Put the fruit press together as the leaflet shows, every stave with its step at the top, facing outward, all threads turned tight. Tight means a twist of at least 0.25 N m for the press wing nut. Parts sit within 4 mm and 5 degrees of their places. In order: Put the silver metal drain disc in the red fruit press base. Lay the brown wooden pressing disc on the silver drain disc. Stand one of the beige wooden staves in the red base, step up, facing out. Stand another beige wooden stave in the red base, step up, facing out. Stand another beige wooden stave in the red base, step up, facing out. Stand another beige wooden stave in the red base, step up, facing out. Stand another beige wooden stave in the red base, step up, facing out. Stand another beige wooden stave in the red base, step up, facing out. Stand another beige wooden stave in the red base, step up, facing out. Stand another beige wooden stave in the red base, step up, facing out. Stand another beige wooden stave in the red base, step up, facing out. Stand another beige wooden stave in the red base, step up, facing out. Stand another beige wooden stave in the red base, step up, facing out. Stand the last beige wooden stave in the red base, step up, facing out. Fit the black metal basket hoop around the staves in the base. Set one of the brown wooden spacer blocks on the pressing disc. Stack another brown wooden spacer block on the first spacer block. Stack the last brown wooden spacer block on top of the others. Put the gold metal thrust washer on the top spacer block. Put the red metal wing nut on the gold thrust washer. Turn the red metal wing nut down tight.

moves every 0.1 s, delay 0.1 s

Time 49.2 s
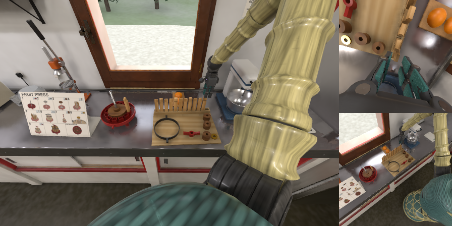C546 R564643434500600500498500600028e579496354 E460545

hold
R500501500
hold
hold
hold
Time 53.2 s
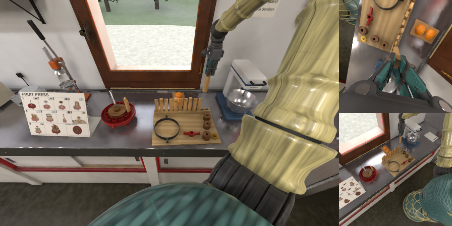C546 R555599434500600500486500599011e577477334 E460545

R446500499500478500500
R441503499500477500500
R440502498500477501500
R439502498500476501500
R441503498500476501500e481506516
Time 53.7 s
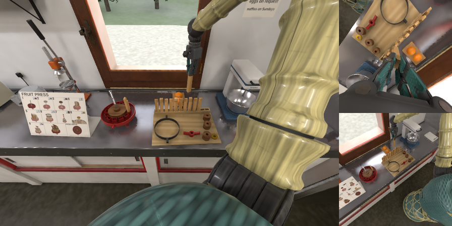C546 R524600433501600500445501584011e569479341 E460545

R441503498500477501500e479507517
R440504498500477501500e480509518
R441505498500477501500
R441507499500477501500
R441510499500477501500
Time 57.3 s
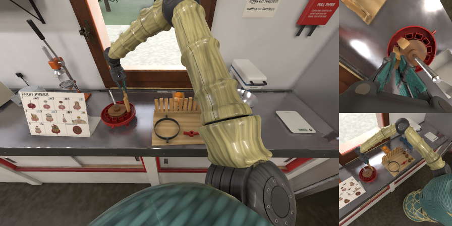C546 R417632432500600500412500453011e505516375 E460545

R499513498
R500515499
R500517500
R500516500
R500509499
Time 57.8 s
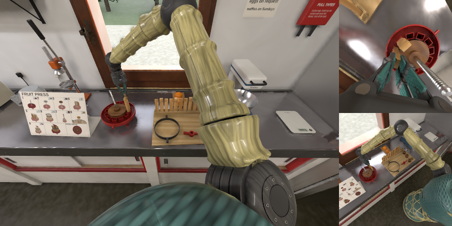C546 R417640432499600500412499453011e503520377 E460545

hold
R500501499
hold
R500501500500499499513
hold
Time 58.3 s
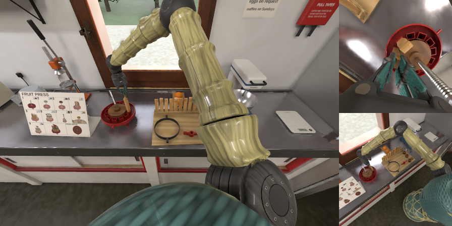C546 R417641432500600500412500453011e503521377 E460545

R500501500500500500500
hold
R500498499
R500491499
R500482499
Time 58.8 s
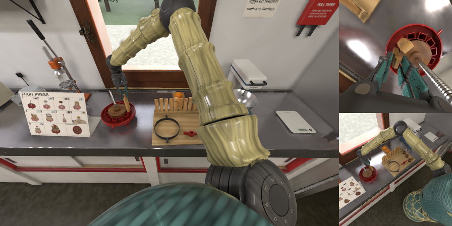C546 R417641432500600500412500452025e503520376 E460545

R501472499
R503465499500502500504e507481492
R512469500500506500500
R524479500500511500500
R541492501500517500500
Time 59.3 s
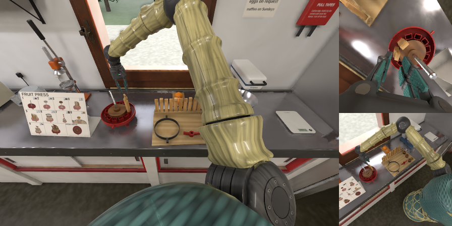C546 R421626432500600500409500458029e511511373 E460545

R554501501500522500500
R559505500499524500500
R558505500499525499500e531483492
R557505501500525499500e528483490
R557505500500524499500e529485490
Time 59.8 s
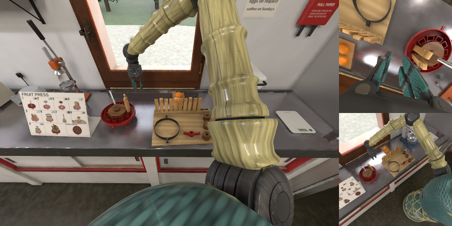C546 R450628432500600500400500500029e529501368 E460545

R558505500500524500500e529486490
R559505501500525500500
R559505501500525499500
R557505500500524499500e536496493
R557504500500524499500e538498493
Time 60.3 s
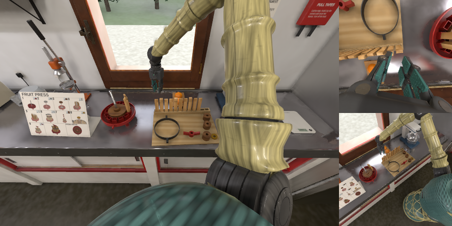C546 R483631432499600500411499546029e548496363 E460545

R559505500500524499500
R558505500500525499500
R557504500500525499500
R557504500500524499500
R558505501500524499500
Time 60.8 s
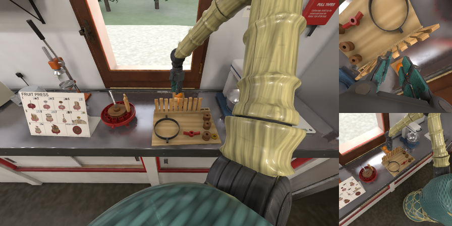C546 R515634432499600500442500582029e563493357 E460545

R559505501500525499500e515495491
R557505501500524500500e514496491
R555504500500523499500e514497493
R551504500500522499500e512499495
R537508500500516499500e507502499
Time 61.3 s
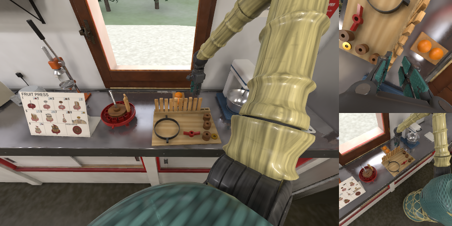C546 R547637432499600500485500599029e573492353 E460545

R521511500500509499500
R508512501
R502511500501501499500
R500508499
R499504498
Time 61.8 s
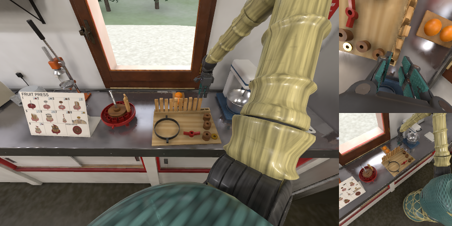C546 R555643432500600500498500600029e574494354 E460545

R499501499
R499500500
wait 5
R499499499
hold
hold
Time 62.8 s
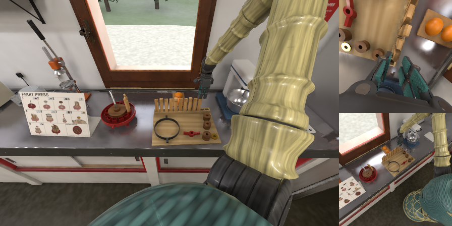C546 R555644432500600500498500600029e573495355 E460545

R499507499
R499515499e506511507
R500518499e512515508
R500517499
R500510499
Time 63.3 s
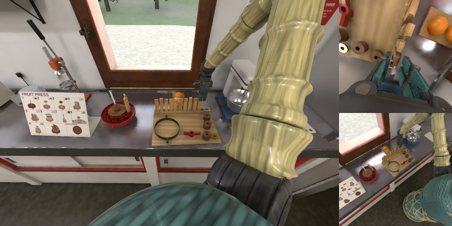C546 R555652432500600500498500600029e575500359 E460545

R499501499500500500500
hold
R498498498500500500472
hold
hold
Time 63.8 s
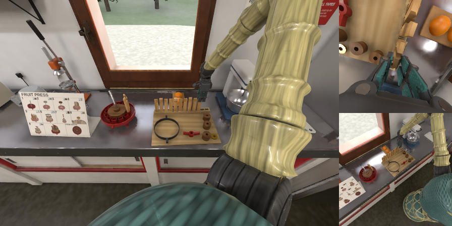C546 R555652432500600500498500600012e576500359 E460545

hold
R501500500
hold
hold
hold
